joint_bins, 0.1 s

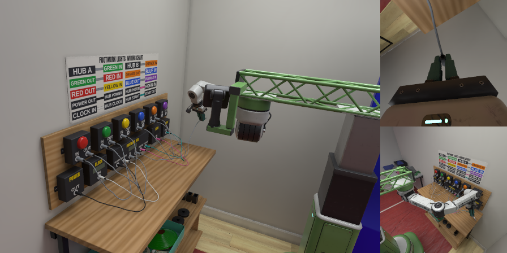R joints 82 96 -88 71 -114 97 -85, 714 -507 234, -15 -46 -87, 95 -32 1, 14. Torso joints 415. Base. Camera 211 1095 753, 32 -89 -33, -92 -37 9

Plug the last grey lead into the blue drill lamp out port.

134 135 135 137 130 131 122 1 127 128 128 128
